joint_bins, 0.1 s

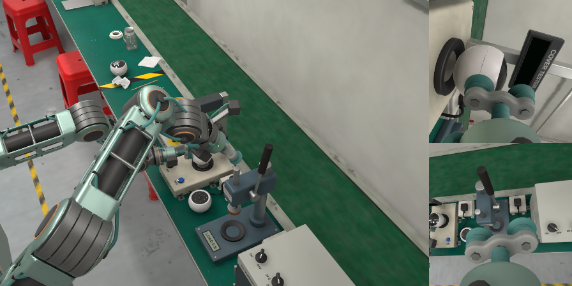R joints 142 14 60 71 65 -24 142, 670 -130 496, 61 9 -79, 16 -99 1, 40. L joints 101 -5 -23 82 -31 69 -96, 753 270 114, 98 -19 -4, 4 -1 100, 0. Torso joints 616. Camera 310 -742 1192, 34 64 -69, 89 -46 1

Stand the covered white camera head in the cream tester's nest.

128 128 128 128 128 128 128 255 126 129 128 126 129 128 128 0 128
